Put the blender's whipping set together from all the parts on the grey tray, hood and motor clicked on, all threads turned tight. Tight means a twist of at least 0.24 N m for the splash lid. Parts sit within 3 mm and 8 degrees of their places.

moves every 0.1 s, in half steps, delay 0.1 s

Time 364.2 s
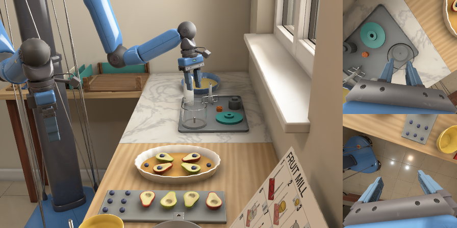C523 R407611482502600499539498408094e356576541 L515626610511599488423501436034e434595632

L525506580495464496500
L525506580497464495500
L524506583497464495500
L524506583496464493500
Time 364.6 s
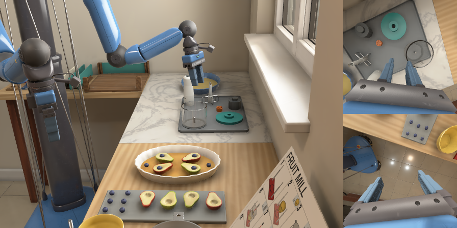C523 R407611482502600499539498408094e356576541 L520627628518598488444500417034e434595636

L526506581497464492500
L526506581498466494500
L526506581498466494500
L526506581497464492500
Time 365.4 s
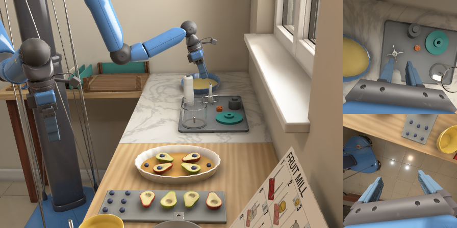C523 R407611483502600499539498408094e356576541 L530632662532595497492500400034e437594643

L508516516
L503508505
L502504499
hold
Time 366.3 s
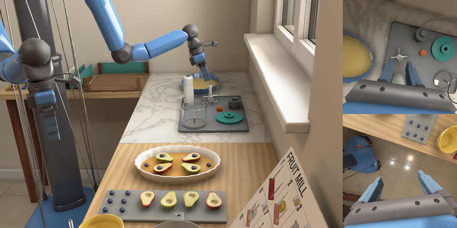C523 R407611482502600499539498408094e356576541 L533639664533595498496500400034e438594643

L522558497502500499492
L516546499
L509530499
L503512501
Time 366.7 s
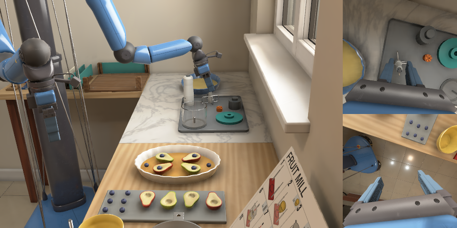C523 R407611482502600499539498408094e356576541 L537650663533594499496500400031e441593643

hold
hold
L500500500500500500474
hold
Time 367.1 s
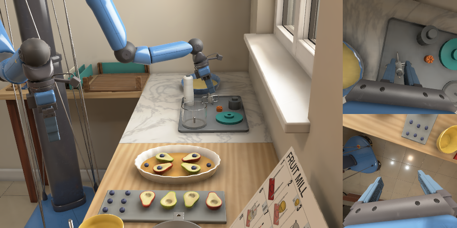C523 R407611482502600499539498408094e356576541 L537651664533594499496500400019e441593644

hold
hold
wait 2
L495470489500506500500
L489440473500514500500
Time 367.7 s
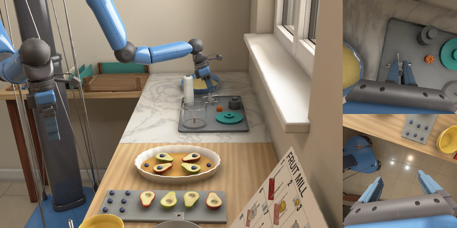C523 R407611482502600499539498408094e356576541 L537650663533594499496500400013e440593643

L479428451500524500500
L469430429498530501500
L463434416498530501500
L461442410498530501500
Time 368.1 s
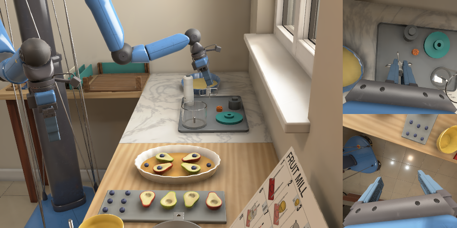C523 R407611482502600499539498408094e357576541 L532635651532594493477500403013e435595640

L459450407500532500500
L460458404500532500500
L457470401498532501500
L455480398498532501500
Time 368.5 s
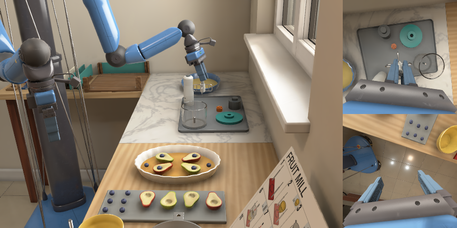C523 R407611482502600499539498408094e357576541 L524624630530594486455501411013e431596636

L455490398498530501500
L456498402498530501500
L465508423498524501500
L477512448498514501500
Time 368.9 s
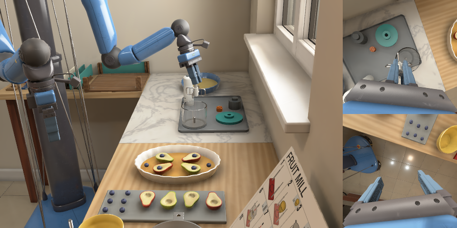C523 R407611482502600499539498408094e357576541 L514623607525594479435500424013e427597634

L489514473498506501500
L498516494500502500500
L500514500
L500510500
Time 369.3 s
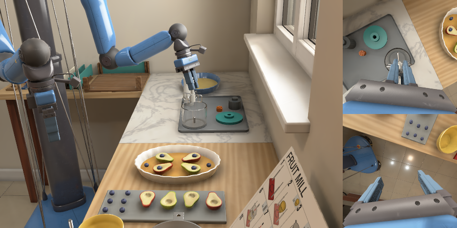C523 R407611482502600499539498408094e356576541 L513626603524595478433500426013e425597634

L500506500
L498506501
hold
hold
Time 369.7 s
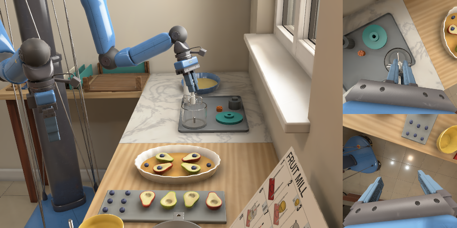C523 R407611482502600499539498408094e356576541 L513628603524594478433500426013e425597634

hold
L506510498
L508522497
L505536497
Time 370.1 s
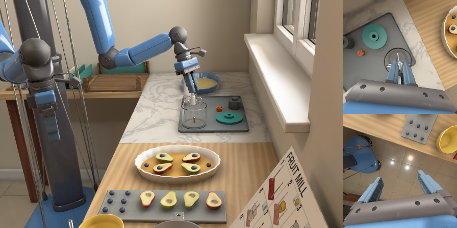C523 R407611482502600499539498408094e356576541 L514630603524594478433500426013e425597634

L502548499
L500546500
L500534500
L498520501
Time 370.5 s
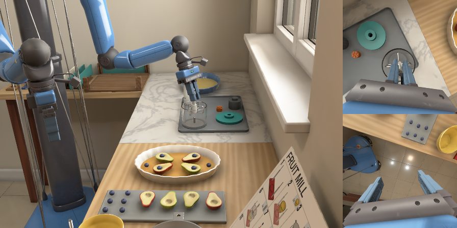C523 R407611482502600499539498408094e356576541 L514639603524595478433500426013e423597634

L498510501
L500504500
hold
hold
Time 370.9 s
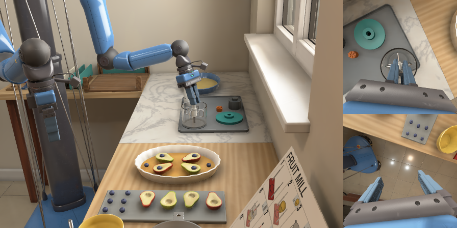C523 R407611482502600499539498408094e356576541 L514642603524594478433500426013e423597634

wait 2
L501502502
L501508502
L500512500
L499520498
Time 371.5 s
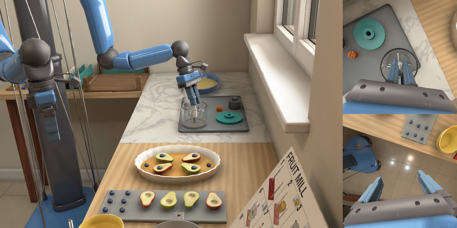C523 R407611482502600499539498408094e356576541 L515643603524594478433500426013e423597634

L500526500
L498526501
L500520500
L500510500
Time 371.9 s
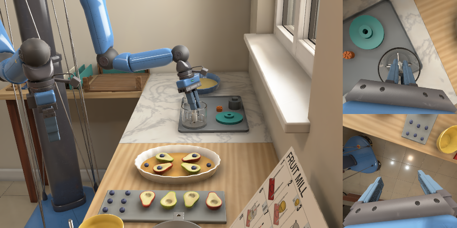C523 R407611482502600499539498408094e356576541 L514648603524594478433500426013e423597634

L500502500
hold
hold
L500500500500500500519
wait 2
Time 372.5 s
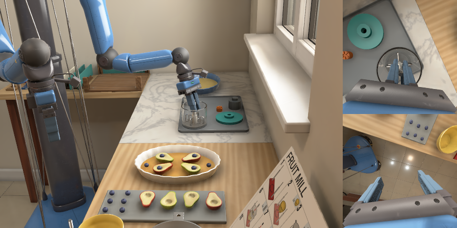C523 R407611482502600499539498408094e356576541 L514649603524594478433500426013e423597634

hold
hold
hold
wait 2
L491468508501508502500
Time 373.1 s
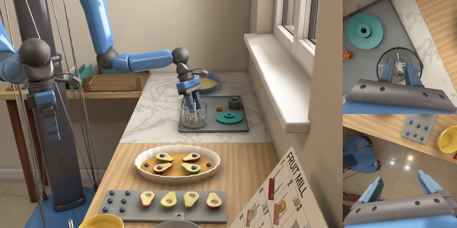C523 R407611482502600499539498408094e356576541 L514649603524594478433500426032e423597634

L482434517505516504500
L484418523509522506500
L495416525511526509500
L518438524511526509500
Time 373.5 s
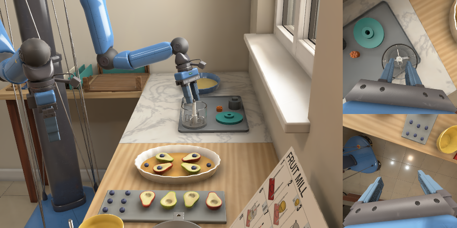C523 R407611482502600499539498408094e356576541 L512633607517597480422501437032e426597634

L545468520510524508528
L569504514510526508500
L588530508513530508500
L594544507514534507500
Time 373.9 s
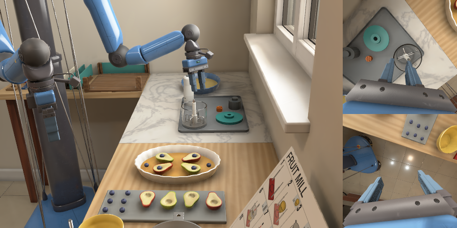C523 R407611482502600499539498408094e356576541 L523631610508598484412500452032e445592631

L591550506515534504500
L585552505516532502500
L578550505516530502500
L563544504513524501500
